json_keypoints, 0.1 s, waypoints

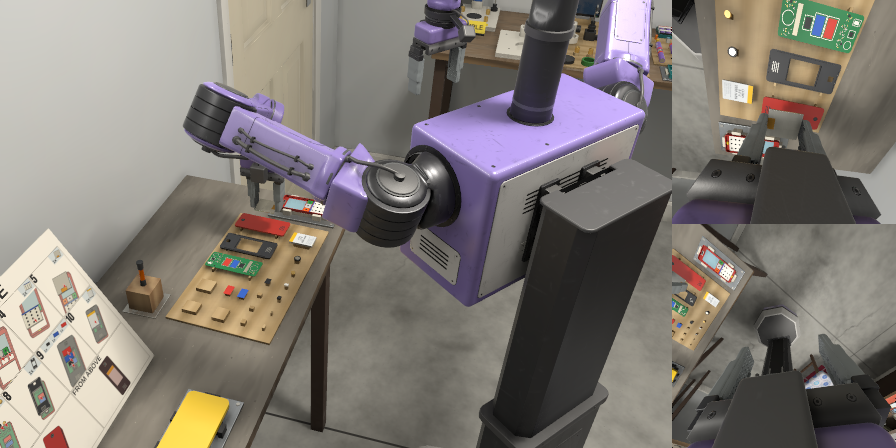R 401 -138 357, 0 0 -100, 0 -100 0, 94. L 546 178 92, -1 0 -100, 78 63 0, 45. Base. Camera -523 771 962, 64 -47 -61, -57 -82 3
{"right": {"points": [400.5, -138.4, 477.0, 400.6, -81.4, 357.0, 400.5, -195.4, 357.0]}, "left": {"points": [547.1, 177.7, 211.9, 571.8, 198.3, 91.7, 521.0, 157.4, 92.0]}, "base": [0.0, 0.0, 0.000]}

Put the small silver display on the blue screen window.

{"right": {"points": [400.5, -138.4, 477.3, 400.5, -81.3, 357.3, 400.4, -195.3, 357.3]}, "left": {"points": [585.5, 92.0, 188.9, 611.0, 111.7, 69.0, 561.0, 73.0, 68.7]}}
